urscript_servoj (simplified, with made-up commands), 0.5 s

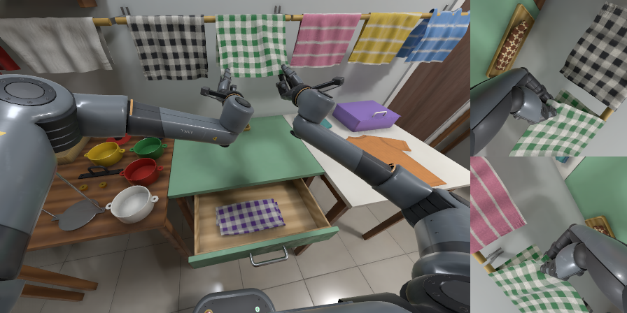R joints 36 59 -32 105 0 -34 -132, 734 -243 1137, 78 32 53, 60 -17 -78, 0, tips 17 39 124, 24 51 125, 6 46 124, -14 43 56. L joints 102 36 -103 94 11 -75 -84, 715 -36 1136, 83 -17 53, -56 -29 78, 0, tips 17 -39 124, 24 -51 125, 6 -47 125, -14 -43 56. Torso joints 563. Base. Head -6 45. Camera 131 -8 1321, 71 -7 -70, -10 -100 0
right: servoj([0.6274, 1.0301, -0.5571, 1.8326, 0.0042, -0.5923, -2.3017])
right: rq_move(255)
right: set_thumb([0.017, 0.039, 0.124])
right: set_index([0.024, 0.051, 0.125])
right: set_middle([0.006, 0.046, 0.124])
right: set_ring([-0.014, 0.043, 0.056])
left: servoj([1.7720, 0.6274, -1.7917, 1.6444, 0.1914, -1.3011, -1.4607])
left: rq_move(255)
left: set_thumb([0.017, -0.039, 0.124])
left: set_index([0.024, -0.051, 0.125])
left: set_middle([0.006, -0.047, 0.125])
left: set_ring([-0.014, -0.043, 0.056])
set_torso([0.563])
set_base([0.000, 0.000, 0.0000])
set_head([-0.0985, 0.7815])

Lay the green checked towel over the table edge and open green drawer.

right: servoj([0.5577, 1.2832, -0.4923, 2.1035, 0.2271, -0.7157, -2.2825])
right: set_thumb([0.021, 0.067, 0.112])
right: set_index([0.023, 0.035, 0.118])
right: set_middle([0.006, 0.034, 0.117])
right: set_ring([-0.013, 0.042, 0.057])
left: servoj([1.8424, 0.7125, -1.7192, 1.8878, 0.3486, -1.4328, -1.5145])
left: set_thumb([0.020, -0.066, 0.112])
left: set_index([0.023, -0.036, 0.118])
left: set_middle([0.006, -0.035, 0.117])
left: set_ring([-0.013, -0.042, 0.057])
set_base([0.000, 0.000, 0.0002])
